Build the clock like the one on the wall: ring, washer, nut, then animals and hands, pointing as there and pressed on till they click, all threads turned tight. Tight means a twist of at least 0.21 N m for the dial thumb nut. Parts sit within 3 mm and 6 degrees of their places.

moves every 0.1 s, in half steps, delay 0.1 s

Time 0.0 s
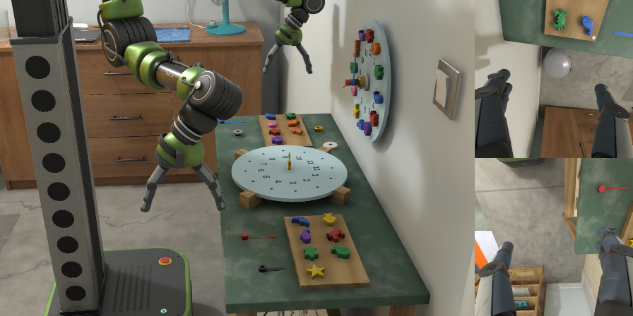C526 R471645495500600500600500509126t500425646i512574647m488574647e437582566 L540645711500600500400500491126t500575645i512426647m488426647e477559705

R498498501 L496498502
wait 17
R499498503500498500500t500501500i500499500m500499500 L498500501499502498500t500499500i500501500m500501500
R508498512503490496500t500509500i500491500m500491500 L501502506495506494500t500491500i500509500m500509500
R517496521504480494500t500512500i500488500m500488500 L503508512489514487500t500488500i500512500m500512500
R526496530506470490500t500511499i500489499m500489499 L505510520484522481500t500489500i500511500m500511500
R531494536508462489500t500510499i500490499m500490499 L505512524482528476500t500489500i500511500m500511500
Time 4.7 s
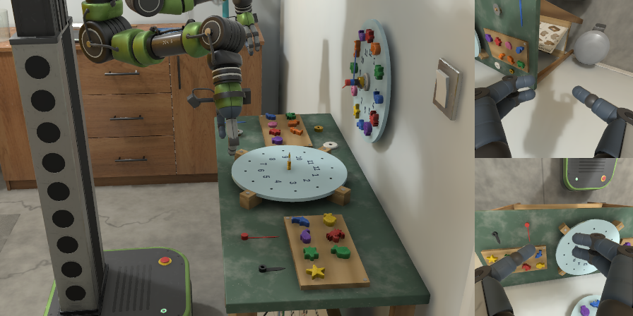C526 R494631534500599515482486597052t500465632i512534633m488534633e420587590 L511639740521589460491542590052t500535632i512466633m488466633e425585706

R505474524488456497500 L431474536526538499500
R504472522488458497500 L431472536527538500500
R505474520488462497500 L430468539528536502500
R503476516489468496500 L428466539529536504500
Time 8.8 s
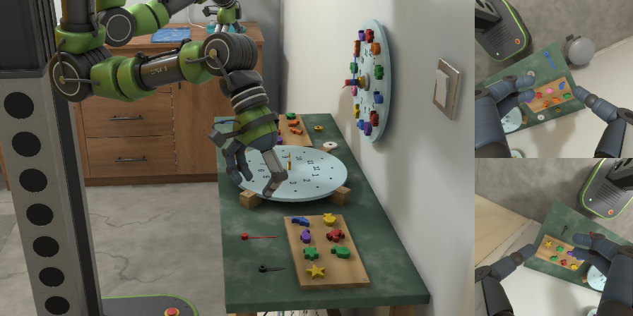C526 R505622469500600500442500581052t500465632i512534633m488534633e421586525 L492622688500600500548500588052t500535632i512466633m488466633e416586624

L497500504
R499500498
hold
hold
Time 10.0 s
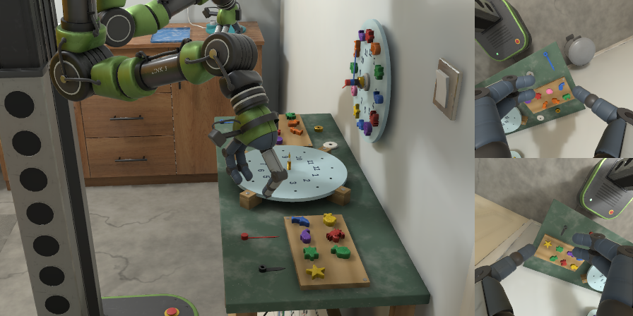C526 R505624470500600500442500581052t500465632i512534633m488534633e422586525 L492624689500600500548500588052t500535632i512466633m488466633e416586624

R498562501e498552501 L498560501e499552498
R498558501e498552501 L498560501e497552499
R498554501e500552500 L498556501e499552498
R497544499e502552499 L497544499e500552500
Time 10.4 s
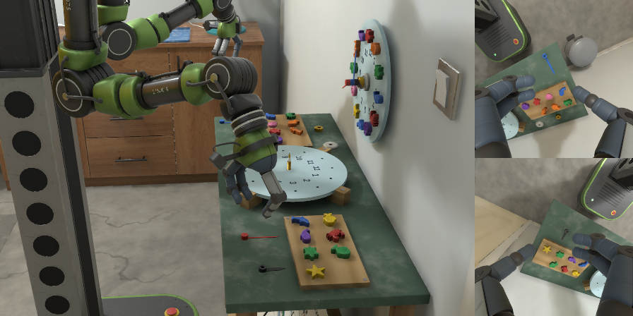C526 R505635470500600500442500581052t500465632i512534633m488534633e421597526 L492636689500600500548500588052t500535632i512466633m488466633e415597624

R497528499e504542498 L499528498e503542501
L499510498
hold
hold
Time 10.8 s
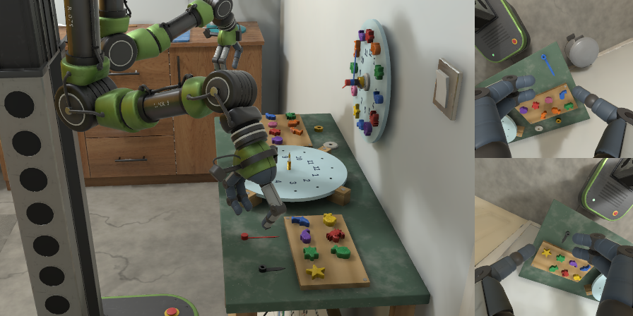C526 R505639470500600500442500581052t500465632i512534633m488534633e422603525 L492639688500600500548500588052t500535632i512466633m488466633e416603624

hold
E504499
E524495
E555488
E586482
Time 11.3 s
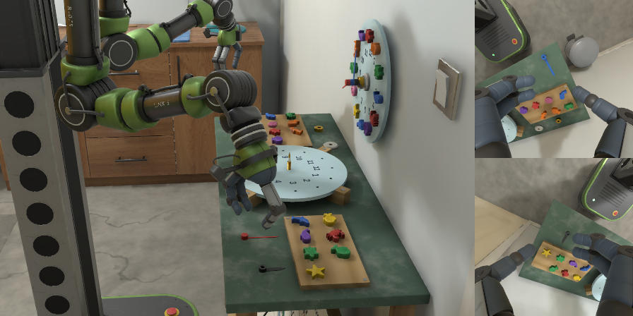C526 R505639470500600500442500581052t500465632i512534633m488534633e422603525 L492639688500600500548500588052t500535632i512466633m488466633e416603624

E602478
E598479
E572485
hold
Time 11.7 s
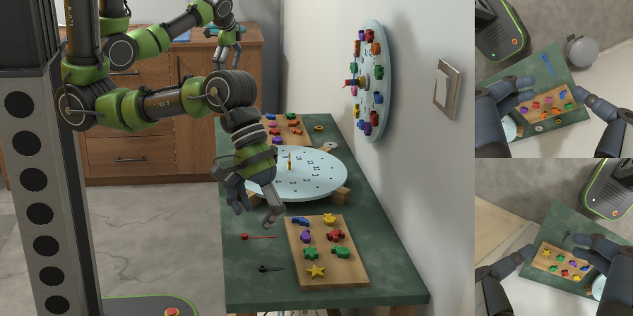C526 R505639470500600500442500581052t500465632i512534633m488534633e422603525 L492639688500600500548500588052t500535632i512466633m488466633e416603624

hold
hold
hold
hold
hold
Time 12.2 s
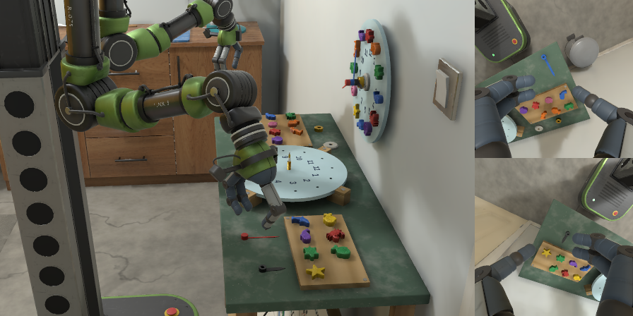C526 R505639470500600500442500581052t500465632i512534633m488534633e422603525 L492639688500600500548500588052t500535632i512466633m488466633e416603624

R500498500t500501499i500500499m500500499 L498498500t500499499i500501499m500501499
R512490505500498500500t500505497i500495497m500495497 L499488490t500497499i500502499m500502499
R527482510498496498500 L502478476t500490497i500507498m500507498
R555486518496494498500t500504498 L523478455t500496499i500503499m500503499
R579500523496490496500t500501500i500499500m500499500 L548482439500502498500t500491496i500507498m500507498
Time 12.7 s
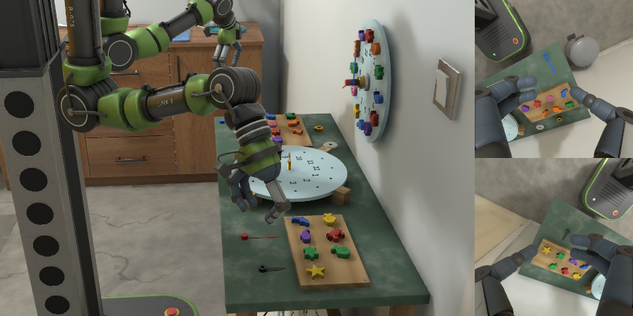C526 R508637471500600499441501581043t500469629i512530631m488530631e423603525 L493637686500600500548500588042t500529630i512470632m488470632e415603624

R596526530496488496500t500505498i500496499m500496499 L575492427t500504500i500498499m500498499
R604546531496488496500t500502500i500498500m500498500 L589498420498502498500
R596570530496488496500t500506498i500496499m500496499 L599504418
R582586527496490496500t500499501i500500501m500500501 L601510418498502498500
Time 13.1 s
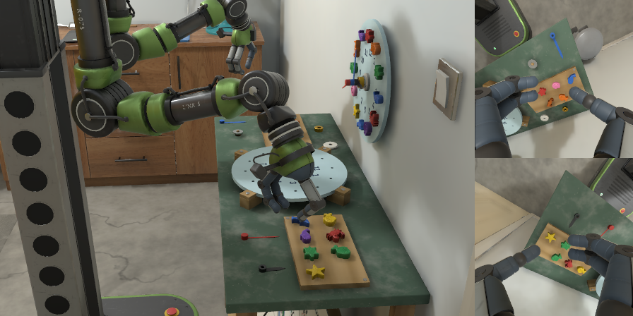C526 R525642476502600497436504576037t500473628i512527630m488527630e431603520 L505636674501600500549500587044t500531630i512470631m488470631e418603627

R559596520496492496500i500501500m500501500 L601514420
R537594514 L601518420498502498500
R520584507 L601524422
R510572505500498496500 L601528424498502498500
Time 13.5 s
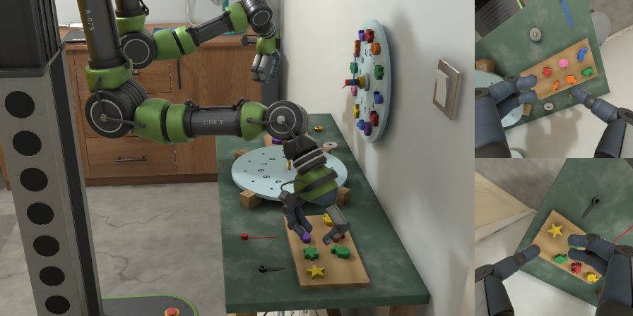C526 R535658479504600495433506574038t500472629i512527630m488527630e438603518 L524639660501600499550500587047t500532630i512469631m488469631e429603631

R504556502 L601534428
R500540500 L601540430
R498524500 L600548434498502498500
R498510500500500500500 L598556436
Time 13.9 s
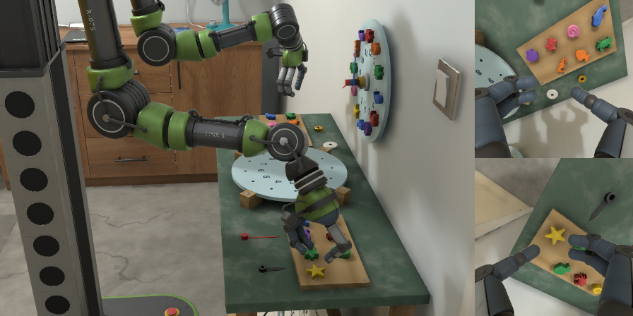C526 R536668479505600495432507573039t500472629i512527630m488527630e439603518 L542645647501600499550500586047t500532630i512469631m488469631e444601631

L592566444498502496500
L585574449
L573578461
L560578470
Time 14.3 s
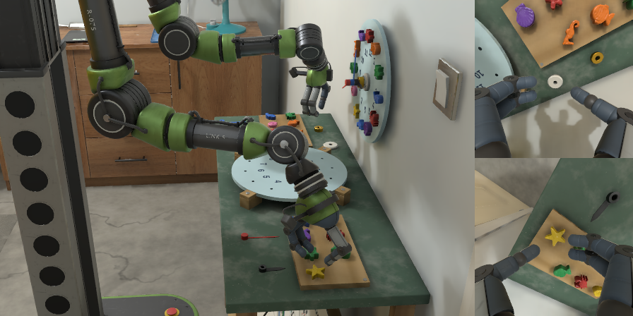C526 R537669479505600495432507573039t500472629i512527630m488527630e439603518 L560659637502600498551500586047t500532630i512469631m488469631e463595628

L543572481
L531564490
L518550495
L508538499
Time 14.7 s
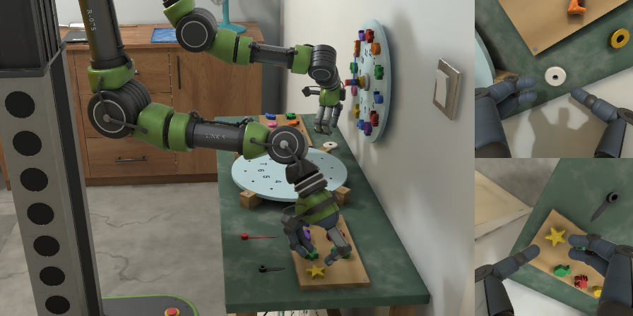C526 R537669479505600495432507573039t500472629i512527630m488527630e439603518 L566670634503600498551500586047t500532630i512469631m488469631e471591626

L502522500
hold
hold
hold
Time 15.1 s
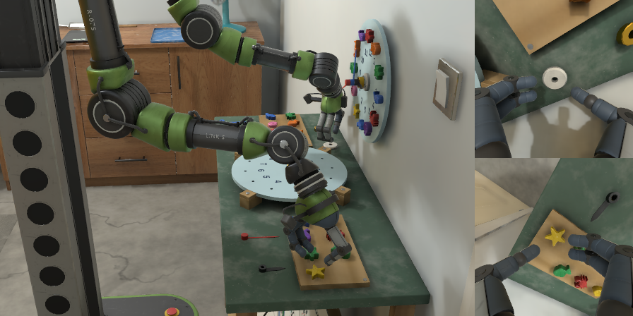C526 R536669479505600495432507573039t500472629i512527630m488527630e439603518 L567674634503600498551500586047t500532630i512469631m488469631e475589626

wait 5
L498512502
L498526502
L498536502
L498538502
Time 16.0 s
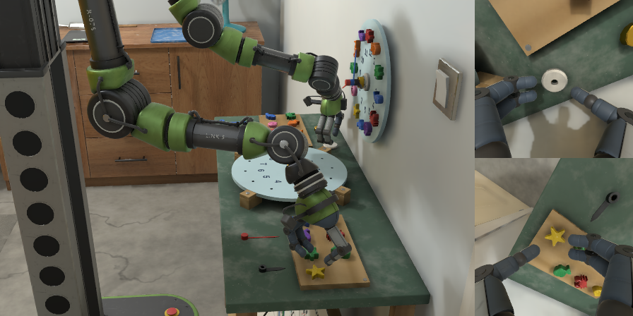C526 R536669479505600495432507573039t500472629i512527630m488527630e439603518 L567677634503600498551500586047t500532630i512469631m488469631e477587626

L498530502
L496522502
hold
L496506500
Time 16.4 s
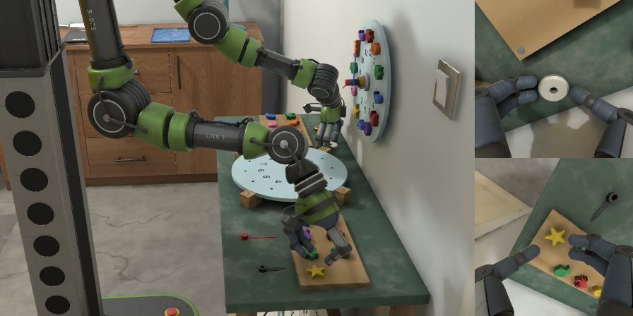C526 R537669479505600495432507573039t500472629i512527630m488527630e439603518 L567681634503600498551500586046t500532629i512469631m488469631e480585626

L496506500
hold
hold
L496498500t500497501i500504501m500504500
L496492500t500496501m500505500
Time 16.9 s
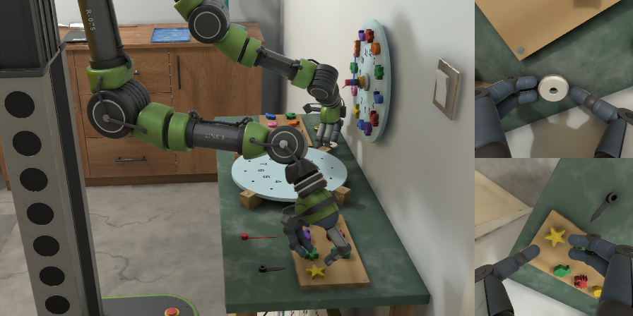C526 R536669479505600495432507573039t500472629i512527630m488527630e439603518 L567681634503600499551499586046t500532629i512469630m488469631e480585626

L496490500t500495500i500505500m500505500
Lt500495500i500505500m500505500
L496494500500502500500t500495500i500505500m500505500
Lt500495500i500505500m500505500
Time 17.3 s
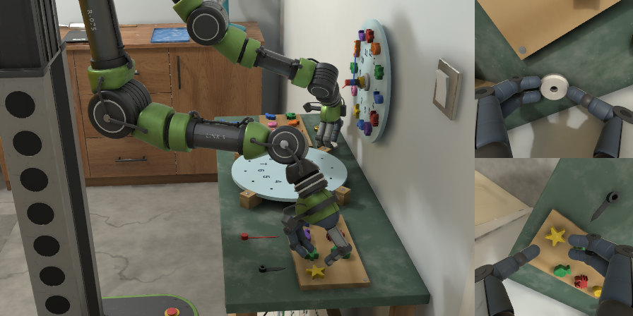C526 R537669479505600495432507573039t500472629i512527630m488527630e439603518 L567680634503600498551500586034t500526629i512475631m488475631e479586626

Lt500500499i500501500m500502500
Lt500493496i500506497m500505497
Lt500486492i500511495m500510495
Lt500481489i500515493m500514493
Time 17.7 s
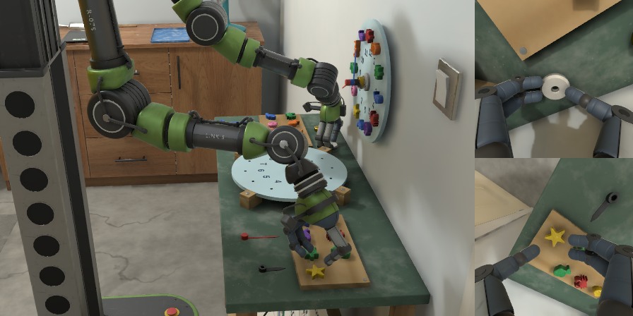C526 R536669479505600495432507573039t500472629i512527630m488527630e439603518 L567680634503600498552500586031t500524629i512476631m488477631e478586626

hold
Lm500515493
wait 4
L498496502
hold
hold
L498496500
hold
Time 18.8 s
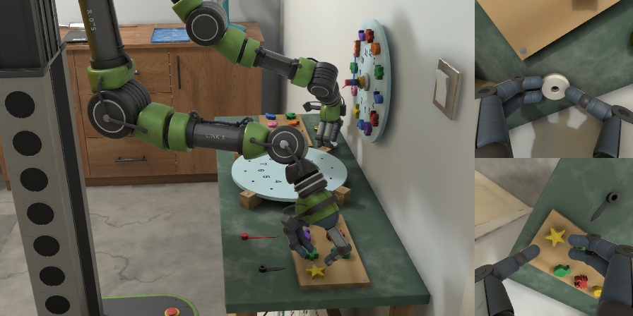C526 R536669479505600495432507573039t500472629i512527630m488527630e439603518 L567680634503600498552500586031t500524628i512476631m488476630e478586626

L498494500
hold
L498492502
L496484502
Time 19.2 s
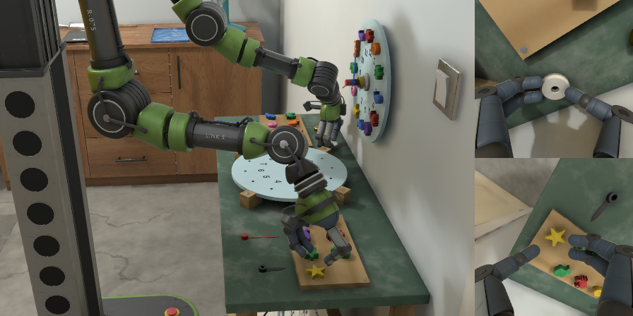C526 R536669479505600495432507573039t500472629i512527630m488527630e439603518 L567679634503600498552500586031t500524628i512476631m488476630e478586626

L490472499
L479454491500502500500
L463438480500506500500
L444428462500512500500
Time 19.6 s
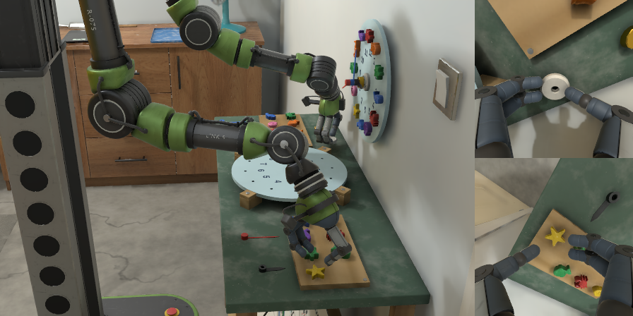C526 R537669479505600495432507573039t500472629i512527630m488527630e439603518 L565674633503600498552500585031t500524628i512476631m488476630e474589626

L430426443500520500500
L421432423500526500500
L416440408500532500500
L414452398500534502500
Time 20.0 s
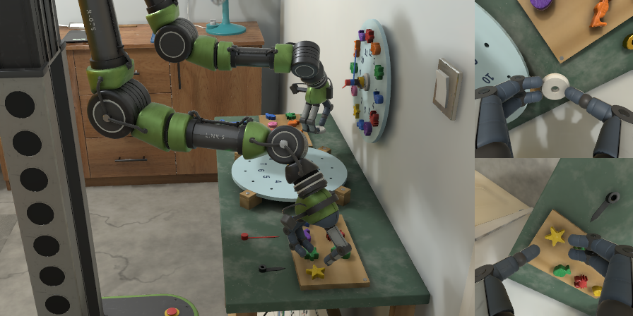C526 R536669479505600495432507573039t500472629i512527630m488527630e439603518 L554662623503600498562499578031t500524628i512476631m488476630e458597625

L417462392498538502500
L419472389498538502500
L423480387498540500500t500482490i500516492
L431488391500538500500
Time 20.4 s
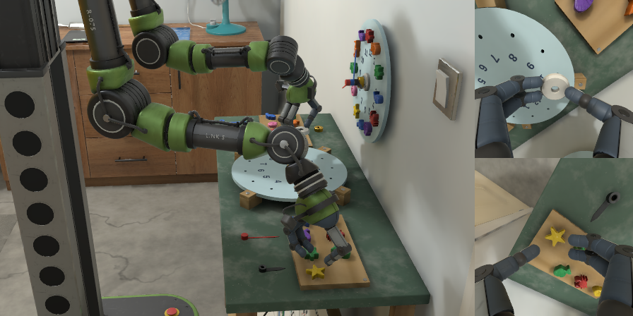C526 R536669479505600495432507573039t500472629i512527630m488527630e439603518 L540656604503600498578499563031t500524628i512476631m488477630e444601624

L442494398500536500500
L458500411498532502500
L475506426498526502500
L491512449498518502500
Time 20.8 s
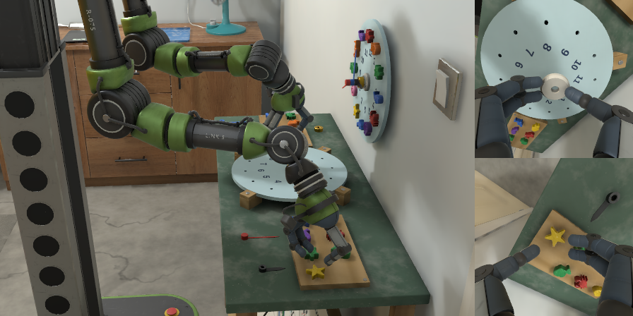C526 R536669479505600495432507573039t500472629i512527630m488527630e439603518 L530655585502600497590500544031t500524628i512476631m488477630e438602622

L504514470498512500500
L507510488
hold
hold
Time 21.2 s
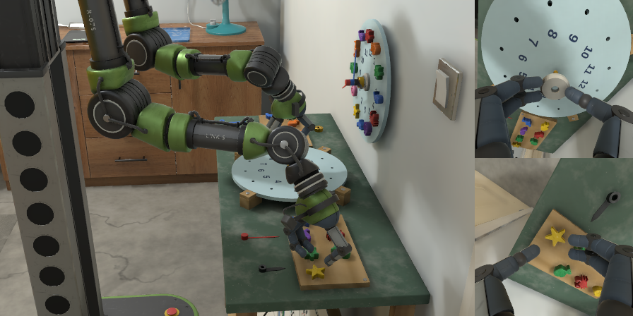C526 R537669479505600495432507573039t500472629i512527630m488527630e439603518 L531657581501600497592500539031t500524628i512476631m488477630e439602621

hold
L502502500
L504506500
L504512500
L500516500
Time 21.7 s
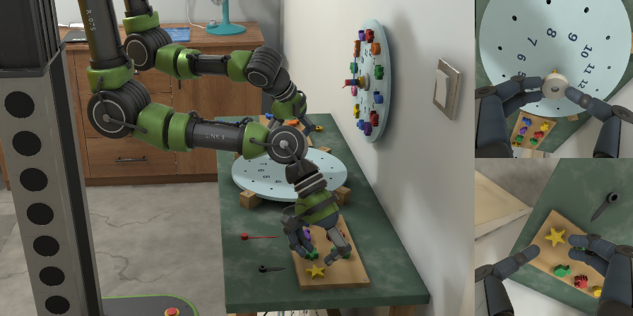C526 R536669479505600495432507573039t500472629i512527630m488527630e439603518 L531657581501600496592500539031t500524628i512476631m488477630e440602621

L498524502
L498530502
L498538502
L498540502
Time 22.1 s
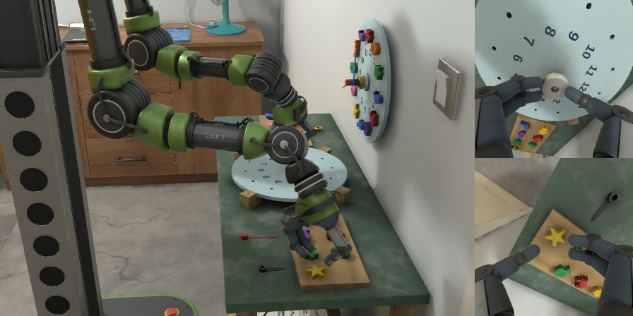C526 R537669479505600495432507573039t500472629i512527630m488527630e439603518 L531661581501600496592500539031t500524628i512476631m488477630e440602621

L498540500
L498536500t500482491m500516492
L498536502
L500526502
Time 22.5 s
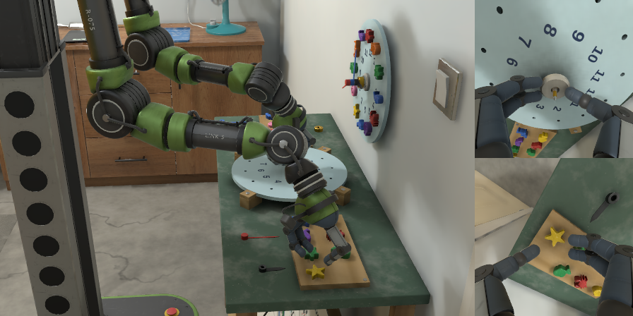C526 R536669479505600495432507573039t500472629i512527630m488527630e439603518 L531669581501600497592500539031t500524628i512476630m488476630e441601620

hold
hold
hold
hold
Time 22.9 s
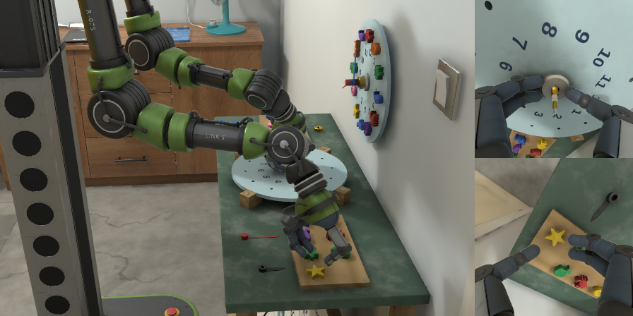C526 R536669479505600495432507573039t500472629i512527630m488527630e439603518 L531671581502600496592500539030t500524628i512476631m488476630e441601620

Lt500487494i500512494m500512494
Lt500495498i500504498m500505498
Lt500501500i500499500m500499500
Lt500502500i500498500m500498500
Lt500504500i500496500m500496500
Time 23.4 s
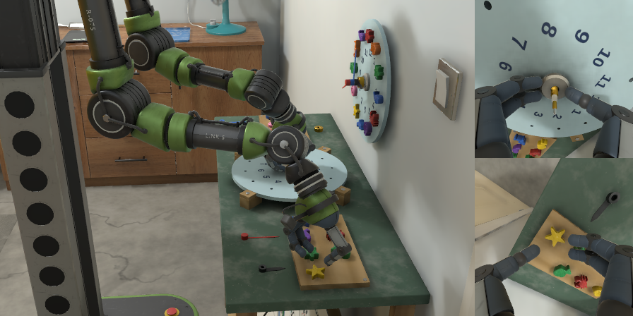C526 R536669479505600495432507573039t500472629i512527630m488527630e439603518 L531671581502600497592500539031t500524628i512476631m488476631e441601620

Lt500505500i500495500m500495500
Lt500507501i500494500m500494500
Lt500505501i500496500m500496500
hold
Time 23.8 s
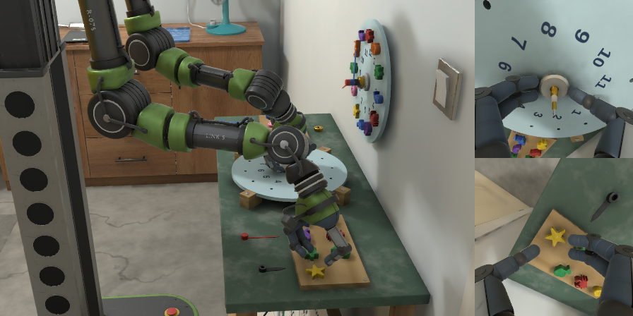C526 R537669479505600495432507573039t500472629i512527630m488527630e439603518 L531671581501600496592500539043t500530629i512470631m488470631e441601620

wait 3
L500494502
L500478502
L498458502
L493442512500496500500
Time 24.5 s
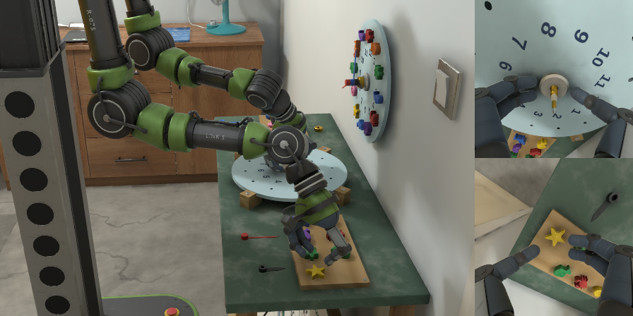C526 R536669479505600495432507573039t500472629i512527630m488527630e439603518 L531670581501600496592500539046t500532629i512469631m488469631e441601620

L486436527502490500500
L472448560502480500500
L460464592502472500500
L449480613502466502500
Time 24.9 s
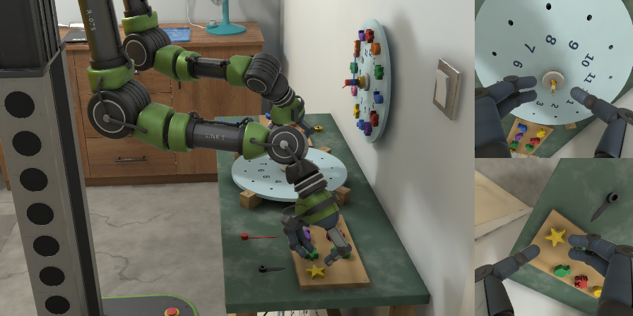C526 R537669479505600495432507573039t500472629i512527630m488527630e439603518 L529660587502600497589500545046t500532629i512469631m488469631e435603624

L446490621502462502500
L446496623502462502500
L446502623502460500500
L446504621502462500500
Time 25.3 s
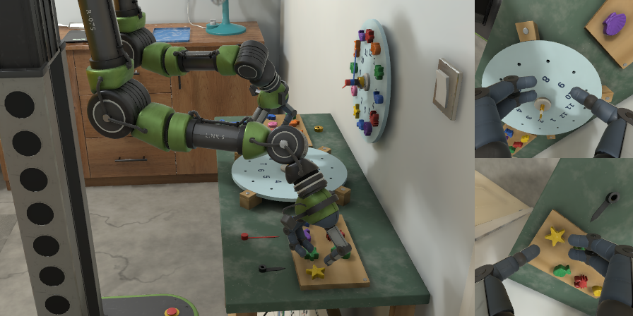C526 R536669479505600495432507573039t500472629i512527630m488527630e439603518 L521658605501600498579500562046t500532629i512469631m488469631e427603629

L446508621502462500500
L446510621502462502500
L446516621502462502500
L446520617502462502500
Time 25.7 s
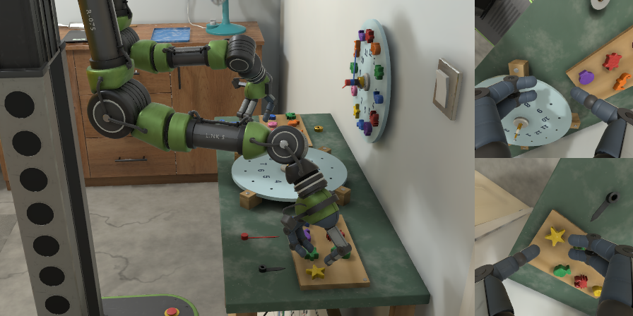C526 R536669479505600495432507573039t500472629i512527630m488527630e439603518 L512659627501600498562500578046t500532629i512469631m488469631e416603632

L449526613502462502500
L453530603504466502500
L458536591504470502500
L467542572502478500500
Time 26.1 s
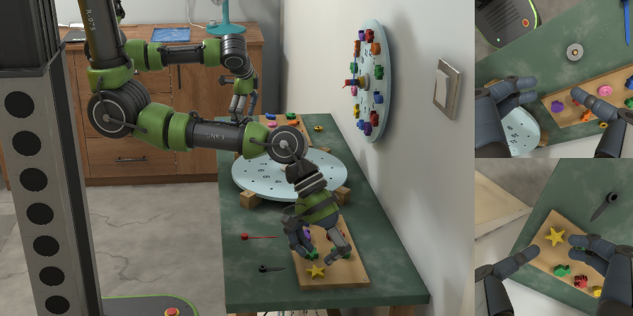C526 R536669479505600495432507573039t500472629i512527630m488527630e439603518 L503663646500600499543501590046t500532629i512469631m488469631e409602630

L477544553502484500500
L486540531502490500500
L493532516
L496520506
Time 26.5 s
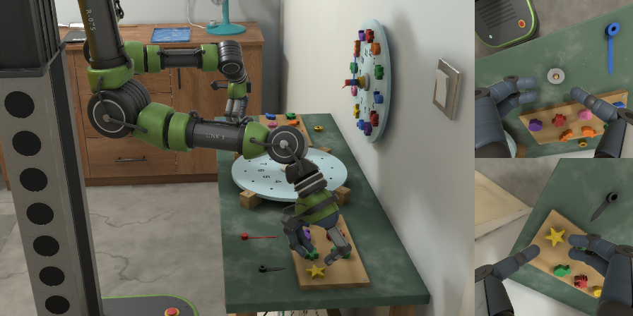C526 R536669479505600495432507573039t500472629i512527630m488527630e439603518 L499671657500600500533500594046t500532629i512469631m488469631e409602628

L498510502
hold
hold
hold
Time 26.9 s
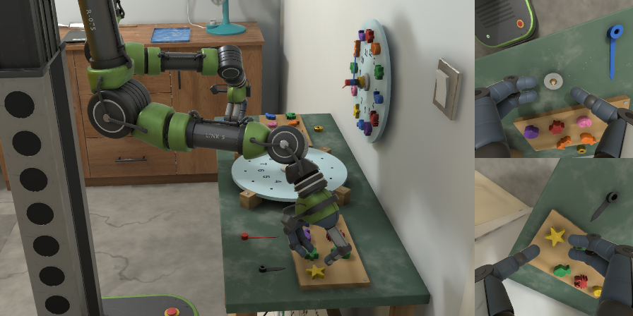C526 R536669479505600495432507573039t500472629i512527630m488527630e439603518 L499674657500600500532500595046t500532629i512469631m488469631e409602628

hold
hold
hold
L500500500
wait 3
L498510500t500497500i500504500m500504500
L496522502t500495499i500504499m500504499
L496530502t500497500i500503500m500503500
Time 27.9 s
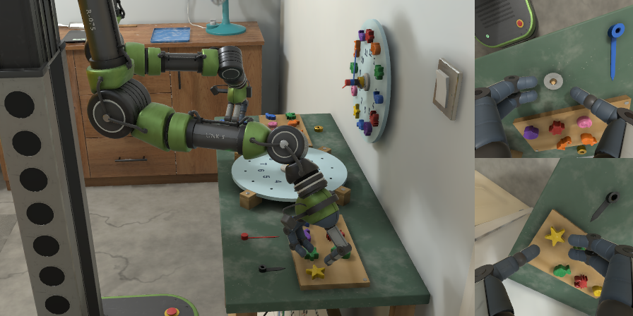C526 R536669479505600495432507573039t500472629i512527630m488527630e439603518 L499675657500600500532500595041t500530629i512471631m488471631e409602628

L498528502t500494498i500505499m500505499
L498524500t500500501i500501500m500501500
L498518500
hold
